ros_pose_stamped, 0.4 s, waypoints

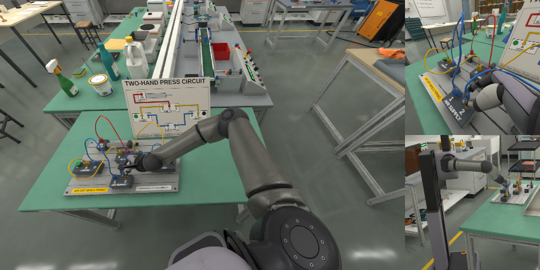R 501 142 86, -7 74 -67, 99 -4 -14, 3, tips 10 26 105, 17 46 106, 5 38 53, -8 37 46. Base. Camera 119 -34 669, 55 -27 -79, -44 -90 0
pose: {position: {x: 0.5007, y: 0.1416, z: 0.0856}, orientation: {x: -0.677, y: -0.613, z: -0.245, w: 0.325}}
gripper: {position: 0.0034}
thumb: {thumb_x: 0.0102, thumb_y: 0.0260, thumb_z: 0.1047}
index: {index_x: 0.0167, index_y: 0.0461, index_z: 0.1065}
middle: {middle_x: 0.0053, middle_y: 0.0378, middle_z: 0.0527}
ring: {ring_x: -0.0083, ring_y: 0.0367, ring_z: 0.0462}
base: {forward: 0.0000, left: 0.0000, turn_left: 0.000}

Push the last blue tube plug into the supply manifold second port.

pose: {position: {x: 0.4966, y: 0.1394, z: 0.0744}, orientation: {x: -0.679, y: -0.612, z: -0.240, w: 0.327}}
gripper: {position: 0.0000}
thumb: {thumb_x: 0.0137, thumb_y: 0.0401, thumb_z: 0.1005}
index: {index_x: 0.0165, index_y: 0.0302, index_z: 0.1001}
middle: {middle_x: 0.0053, middle_y: 0.0379, middle_z: 0.0527}
ring: {ring_x: -0.0083, ring_y: 0.0368, ring_z: 0.0461}
